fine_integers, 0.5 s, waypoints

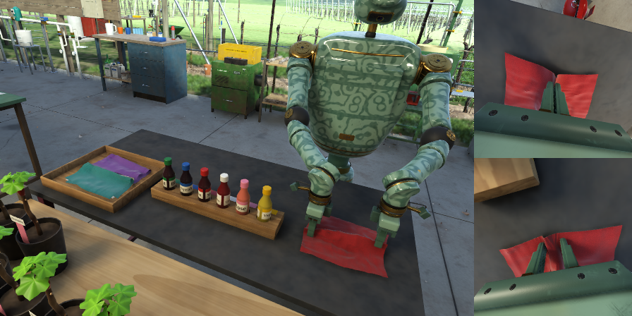R 552 -68 13, 0 0 -100, -99 10 0, 29. L 567 130 42, 0 0 -100, 99 -12 0, 2. Base. Camera 1340 -100 666, -84 -26 -48, -32 95 5
55202,-6766,1335,-21017,23317,33,2887,56676,13019,4181,-23487,-20863,-74,200,0,0,0

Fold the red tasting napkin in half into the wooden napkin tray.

55130,-6786,1181,-21058,23363,142,2487,56681,13019,4178,-23480,-20870,-71,0,-2,-2,-2
